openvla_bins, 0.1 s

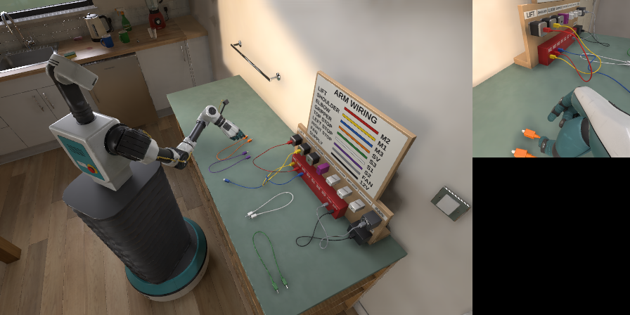R 30 -134 1456, 53 29 80, 58 56 -59, 15, tips 15 26 124, 15 68 125, 7 44 74, -10 40 66, -22 39 60. Base. Camera 1039, -6 -69 -72

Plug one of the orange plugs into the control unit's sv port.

129 128 129 128 128 128 40 128 128 128 128 128 128 128 128 128 128 128 128 128 128 128 128 128 128
